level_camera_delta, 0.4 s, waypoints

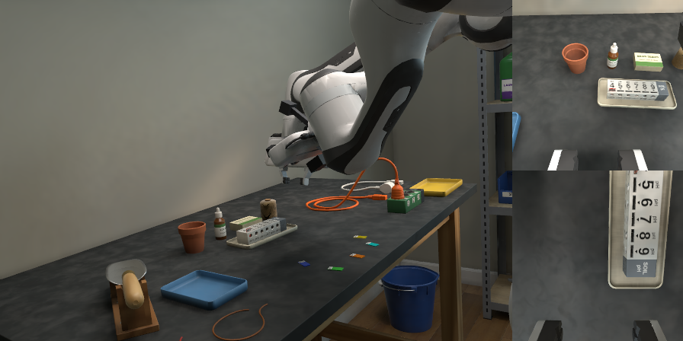R 82 218 1212, -17 97 -19, -72 1 69, 49. L 59 136 992, -64 51 57, 66 -2 75, 27. Camera 361, -1 15 99, 100 9 0

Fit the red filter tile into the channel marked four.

done
